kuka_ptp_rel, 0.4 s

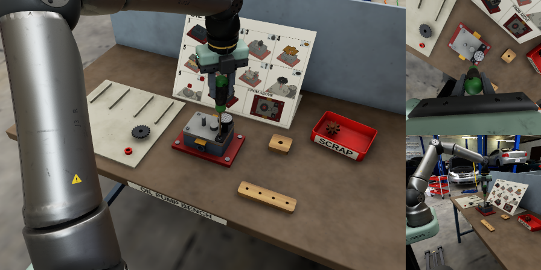R joints -44 37 -59 95 33 68 117, 564 30 243, 0 0 -100, 65 -76 0, 33. Torso joints 587. Camera -47 -217 741, 64 31 -70, 43 -90 -1

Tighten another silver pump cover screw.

PTP_REL {A1 -0.09, A2 -0.13, A3 -0.13, A4 0.08, A5 -0.02, A6 0.08, A7 -0.24}
GRIP(0.9)
